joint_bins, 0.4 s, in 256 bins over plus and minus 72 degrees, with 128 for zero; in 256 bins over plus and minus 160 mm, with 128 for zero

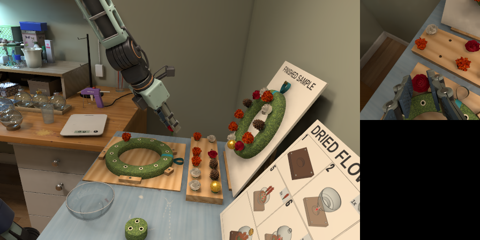R joints -1 36 1 115 -67 -12 -131, 621 83 83, 54 23 -81, 39 -92 0, 28. Torso joints 395. Camera 415 -603 410, 30 87 -40, 95 -29 7

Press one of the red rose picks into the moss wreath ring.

123 127 123 132 137 125 121 46 128
